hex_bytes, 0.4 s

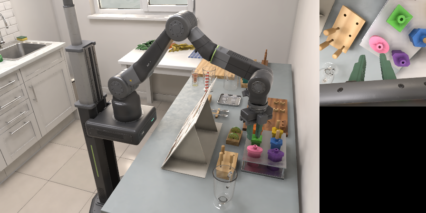R 328 662 888, 0 100 0, 95 0 33, 27. Base. Camera 1685, -3 50 87, 100 6 0

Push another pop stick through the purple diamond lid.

7A24398AB800800800C22800800800
